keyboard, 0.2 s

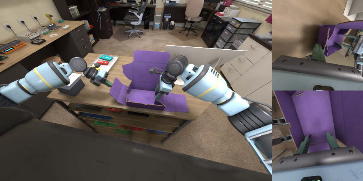R 126 431 326, -22 97 3, 16 1 99, 56. L -141 418 370, 66 75 -2, 73 -65 -19, 0. Base. Head 12 51. Camera 503, 0 78 63, 100 0 0

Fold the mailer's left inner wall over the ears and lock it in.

L> a17 r1 w3 k4 q1 j1
